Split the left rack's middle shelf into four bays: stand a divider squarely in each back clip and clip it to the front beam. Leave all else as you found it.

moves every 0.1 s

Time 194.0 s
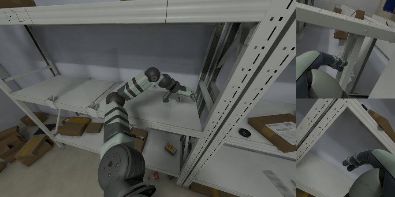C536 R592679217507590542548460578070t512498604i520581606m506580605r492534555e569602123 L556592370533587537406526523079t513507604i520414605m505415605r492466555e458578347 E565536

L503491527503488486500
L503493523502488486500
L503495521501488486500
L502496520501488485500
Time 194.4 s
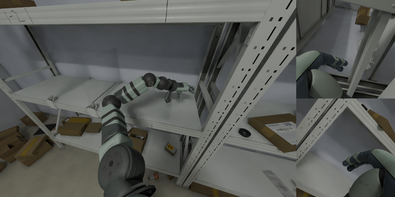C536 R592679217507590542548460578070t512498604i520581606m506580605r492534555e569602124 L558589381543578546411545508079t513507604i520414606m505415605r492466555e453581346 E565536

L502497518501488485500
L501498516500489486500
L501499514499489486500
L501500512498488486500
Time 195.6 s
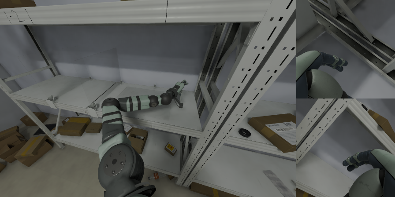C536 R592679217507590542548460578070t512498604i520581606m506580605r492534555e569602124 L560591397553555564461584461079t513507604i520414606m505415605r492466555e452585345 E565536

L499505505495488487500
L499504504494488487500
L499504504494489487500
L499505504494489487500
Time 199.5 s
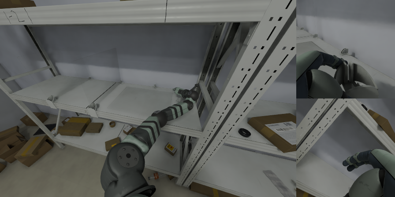C536 R592679217507590542548460578070t512498604i520581606m506580605r492534555e568602123 L566613425532560573585516450079t513506605i520414605m505415605r492466555e513603340 E565536

Lt500492500i500507500m500508500
Lt500490500i500509500m500511500
Lt500489500i500510500m500511500
Lt500489500i500510500m500511500
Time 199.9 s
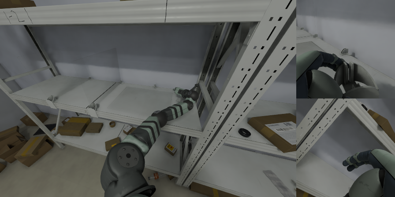C536 R592679217507590542548460578070t512498604i520581606m506580605r492534555e568602123 L566613425532560573585516450057t513495605i520424606m505426605r492466555e513603340 E565536

Lt500489500i500510500m500511500
Lt500494500i500509500m500511500
Lt500494499i500500499m500502499
Lt501479496i499505499m500507497r500500498
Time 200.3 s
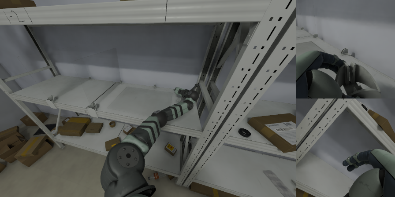C536 R592679217507590542548460578070t512498604i520581606m506580605r492534555e568602123 L566613425532560574585516450048t513493605i520431606m505433606r492466555e513603341 E565536

Lt502465491i499511498m500513495
Lt503465490i499515498m500517495r500500497
Lt503465489i499519497m500521494
Lr500500498
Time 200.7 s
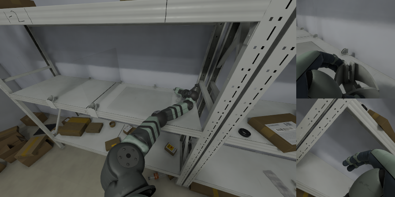C536 R592679217507590542548460578070t512498604i520581606m506580605r492534555e568602123 L566613425532560573585516450045t513488604i520430605m506431605r492466552e512603340 E565536

Lr500500498
Lt503464489r500500498
hold
Lr500499498
Rt501499500i500501500m500501500r500500501
Rt501497500i499504500m499503500r500498511
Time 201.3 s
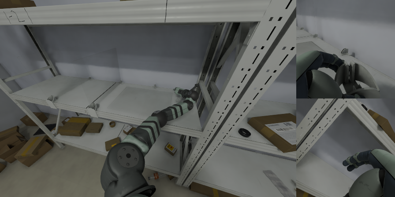C536 R592679217507590542548460578071t512497604i520582606m506581605r492534556e568602123 L566613425532560573585516450045t513489604i520431605m506432605r492465549e513603340 E565536

Rt500494499i498507499m499506500r499510535 Lr500499498
Rt500493499i498506499m498508500r498537545
Ri499504499r498552534
Rr499543513
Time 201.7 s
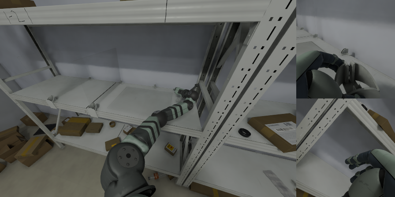C536 R592679217507590542548460578080t512490603i518589604m504589605r490572604e568602123 L566613425532560573585516450045t513489604i520431605m506432605r492464547e513603340 E565536

Rr500523501
Rr500512498
L499498499
L499490499
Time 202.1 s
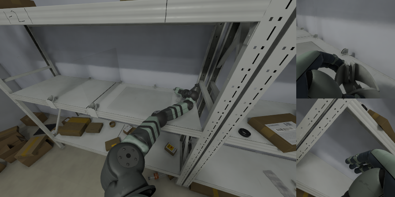C536 R592679217507590542548460578080t513489603i518589604m503589605r489589602e568602123 L566612425532560573585516450045t513489604i520431605m506432605r492464547e513603340 E565536

L499482499e505492500
L498478499e505491500
L498481498
L498488498
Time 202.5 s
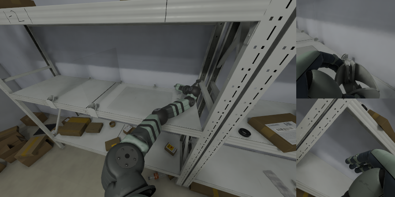C536 R592679217507590542548460578080t513489603i518589604m503589605r489590602e568602123 L566604425532560573585516450045t513489604i520431605m506432605r492464547e513600341 E565536

L499495499
hold
hold
hold
B496496500
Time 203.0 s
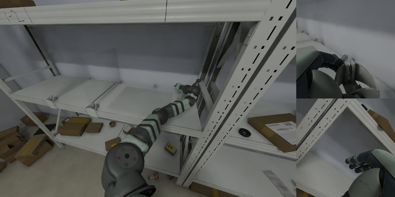C536 R592679217507590542548460578080t513489603i518589604m503589605r489590602e568602123 L566604425532560573585516450045t513489604i520431605m506432605r492464547e513599341 E565536

B490487500
L498497497501500500500 B482477500
B475469500
L498494492 B469462500
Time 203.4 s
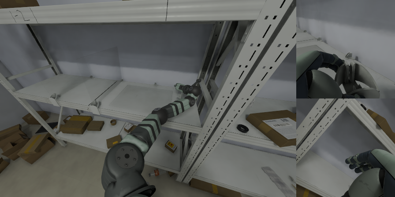C536 R591679215507590542548460578080t513489603i518589604m503589605r489590602e567601121 L566604424532560574585517450045t513489604i520431605m506432605r492464547e512599339 E565536

L497497495 B465456500
B462451500
B460449500
B459449500
